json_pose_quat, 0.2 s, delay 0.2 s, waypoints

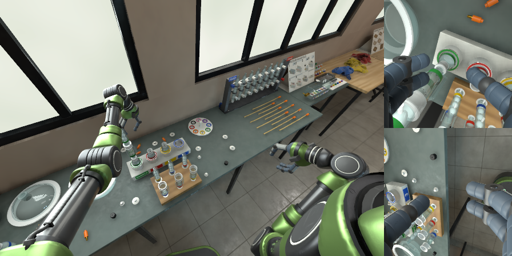R 391 -433 1109, 37 17 -91, -83 -38 -41, 41, tips 0 -29 145, 12 28 147, -12 28 147. L 749 215 1034, -20 26 -95, 50 -81 -32, 40, tips 0 29 145, 12 -28 147, -12 -28 147. Base. Camera 113 -16 1691, 66 -12 -74, -18 -98 0
{"right": {"position": [0.391, -0.433, 1.109], "rotation": [0.177, -0.822, 0.529, -0.114], "gripper": 0.041, "thumb": [0.000, -0.029, 0.145], "index": [0.012, 0.028, 0.147], "middle": [-0.012, 0.028, 0.147]}, "left": {"position": [0.749, 0.215, 1.034], "rotation": [0.152, -0.948, -0.271, 0.061], "gripper": 0.040, "thumb": [0.000, 0.029, 0.145], "index": [0.012, -0.028, 0.147], "middle": [-0.012, -0.028, 0.147]}, "base": [0.000, 0.000, 0.000]}

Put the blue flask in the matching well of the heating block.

{"right": {"position": [0.391, -0.432, 1.109], "rotation": [0.177, -0.822, 0.529, -0.112], "thumb": [0.000, -0.030, 0.145], "index": [0.012, 0.029, 0.147]}, "left": {"position": [0.697, 0.345, 1.034], "rotation": [0.147, -0.910, -0.354, 0.159], "thumb": [0.000, 0.030, 0.145]}, "base": [0.000, 0.000, -0.001]}
